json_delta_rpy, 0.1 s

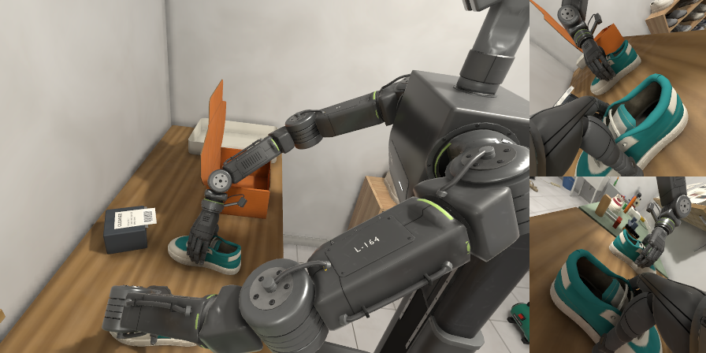R 537 -24 44, -1 0 -100, 11 99 0, 81, tips 13 -9 104, 18 88 105, 3 88 105, -10 88 102, -24 87 86. L 563 209 46, 0 0 -100, -15 99 0, 81, tips 13 9 104, 18 -88 105, 3 -88 105, -10 -88 102, -24 -87 86. Base. Camera 325 591 704, 10 -85 -52, -98 -19 11

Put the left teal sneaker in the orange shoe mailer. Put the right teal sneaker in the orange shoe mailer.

{"right": {"grip": 0.95, "thumb": {"thumb_x": 0.1, "thumb_y": 1.6, "thumb_z": -0.2}, "index": {"index_x": 0.0, "index_y": -1.2, "index_z": -0.1}, "middle": {"middle_x": 0.0, "middle_y": -1.3, "middle_z": 0.0}, "ring": {"ring_x": 0.0, "ring_y": -1.5, "ring_z": 0.0}}, "left": {"grip": 0.95, "thumb": {"thumb_x": 0.1, "thumb_y": -1.4, "thumb_z": -0.2}, "index": {"index_x": 0.0, "index_y": 1.2, "index_z": -0.1}, "middle": {"middle_x": 0.0, "middle_y": 1.3, "middle_z": 0.0}, "ring": {"ring_x": 0.0, "ring_y": 1.5, "ring_z": 0.0}}}
